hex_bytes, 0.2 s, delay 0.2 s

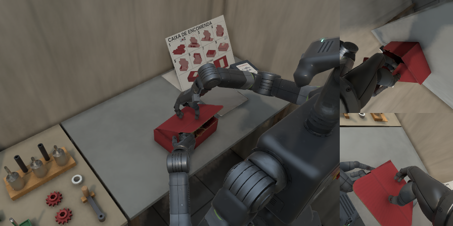R 77 825 808, 19 98 -8, -90 21 38, 52, tips 16 13 124, 24 81 125, 6 81 125, -9 40 66, -21 39 59. L 24 879 733, -47 26 85, -86 -36 -36, 0, tips 16 -42 122, 24 -59 125, 6 -53 124, -10 -43 56, -21 -42 51. Base. Camera 1838, 0 71 71, 100 0 0

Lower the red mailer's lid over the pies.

8008008008008008007137FE80180C800800800800800800800800800800800800800800800800800800F2C7FA8298088017D58088007EF7F6800800800800800800800800800
